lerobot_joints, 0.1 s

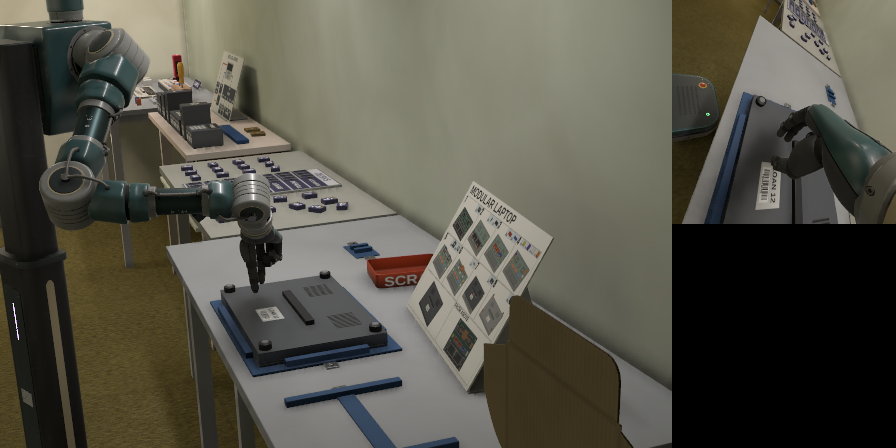R joints -49 24 57 104 88 -85 -87, 140 -457 85, 1 0 -100, 71 71 0, 31, tips 15 24 125, 24 70 126, 6 70 125, -10 40 66, -22 39 59. Torso joints 812. Base. Camera -959 -1834 704, 67 69 -28, 71 -70 -4
{"j1.pos": -48.6, "j2.pos": 24.5, "j3.pos": 56.8, "j4.pos": 104.2, "j5.pos": 88.1, "j6.pos": -85.1, "j7.pos": -87.1, "grip.pos": 32, "thumb_x.pos": 15.0, "thumb_y.pos": 23.9, "thumb_z.pos": 124.8, "index_x.pos": 23.8, "index_y.pos": 69.7, "index_z.pos": 125.5, "middle_x.pos": 6.1, "middle_y.pos": 69.5, "middle_z.pos": 125.0, "ring_x.pos": -9.6, "ring_y.pos": 40.1, "ring_z.pos": 65.9, "little_x.pos": -21.7, "little_y.pos": 39.0, "little_z.pos": 59.2, "t1.pos": 811.8, "forward.pos": 0.0, "left.pos": 0.0, "turn_left.pos": 0.0}

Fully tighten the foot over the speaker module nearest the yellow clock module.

{"j1.pos": -49.9, "j2.pos": 19.3, "j3.pos": 53.3, "j4.pos": 113.7, "j5.pos": 84.4, "j6.pos": -82.6, "j7.pos": -82.5, "grip.pos": 32, "thumb_x.pos": 14.7, "thumb_y.pos": 24.3, "thumb_z.pos": 124.4, "index_x.pos": 23.9, "index_y.pos": 70.1, "index_z.pos": 125.5, "middle_x.pos": 6.0, "middle_y.pos": 69.6, "middle_z.pos": 125.0, "ring_x.pos": -9.7, "ring_y.pos": 40.0, "ring_z.pos": 65.9, "little_x.pos": -21.6, "little_y.pos": 39.1, "little_z.pos": 59.3, "t1.pos": 811.8, "forward.pos": 0.0, "left.pos": 0.0, "turn_left.pos": 0.0}
